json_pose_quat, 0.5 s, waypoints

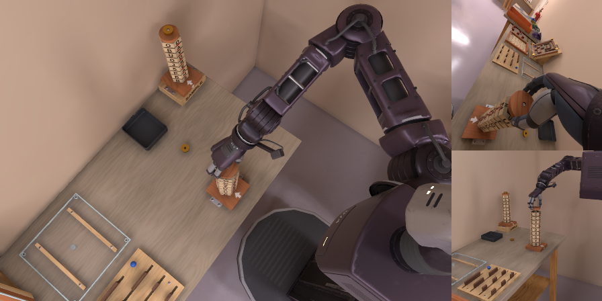R 399 -1 273, 1 2 -100, 35 94 2, 52, tips 13 7 105, 20 71 106, 5 72 105, -9 35 47, -18 35 43. Base. Camera 263 178 1083, 20 -25 -95, -79 -61 0
{"arm": {"position": [0.399, -0.001, 0.273], "rotation": [0.001, 0.176, 0.984, 0.008], "gripper": 0.052, "thumb": [0.013, 0.007, 0.105], "index": [0.020, 0.071, 0.106], "middle": [0.005, 0.072, 0.105], "ring": [-0.009, 0.035, 0.047], "little": [-0.018, 0.035, 0.043]}, "base": [0.000, 0.000, 0.000]}

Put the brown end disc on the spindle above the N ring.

{"arm": {"position": [0.399, -0.001, 0.259], "rotation": [0.001, 0.176, 0.984, 0.000], "gripper": 0.037, "thumb": [0.013, 0.019, 0.104], "index": [0.019, 0.065, 0.105], "middle": [0.005, 0.065, 0.105], "ring": [-0.008, 0.034, 0.048], "little": [-0.018, 0.034, 0.043]}}
